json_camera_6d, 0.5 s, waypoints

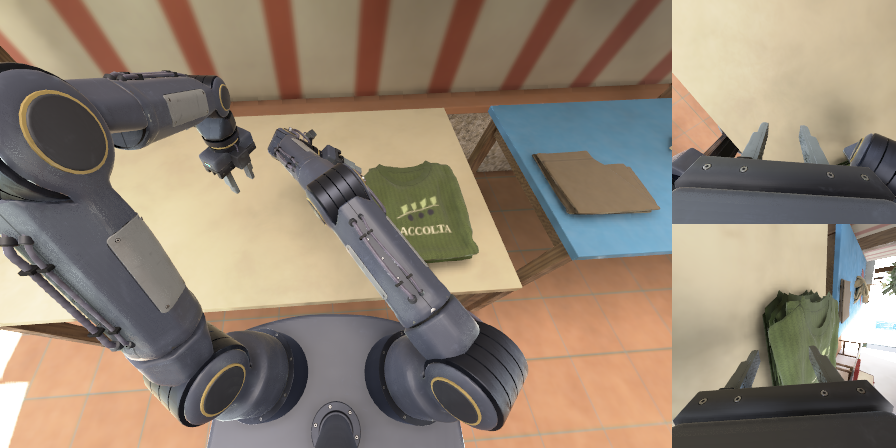R 40 -143 823, 79 28 55, 61 -44 -65, 70. L -231 -106 661, 0 52 85, 52 -73 44, 44. Base. Camera 733, 0 -52 -86
{"right": {"position": [0.040, -0.143, 0.823], "rotation": [-0.060, -0.852, 0.520, 0.614, -0.442, -0.654], "gripper": 0.070}, "left": {"position": [-0.231, -0.106, 0.661], "rotation": [-0.851, -0.448, 0.274, 0.525, -0.728, 0.441], "gripper": 0.044}, "base": [0.000, 0.000, 0.000]}

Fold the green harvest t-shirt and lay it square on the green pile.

{"right": {"position": [0.048, -0.135, 0.841], "rotation": [-0.060, -0.857, 0.513, 0.467, -0.478, -0.744], "gripper": 0.070}, "left": {"position": [-0.231, -0.106, 0.661], "rotation": [-0.856, -0.441, 0.270, 0.517, -0.733, 0.442], "gripper": 0.044}, "base": [0.000, 0.000, 0.000]}
